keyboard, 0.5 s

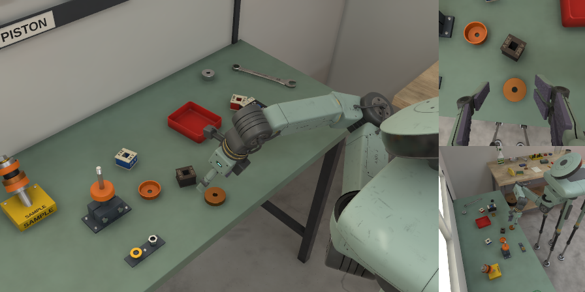R 24 897 836, -30 92 24, 63 1 77, 75. Base. Camera 978, 3 69 73, 100 -4 0

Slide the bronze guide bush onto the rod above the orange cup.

> d4 f15 w1
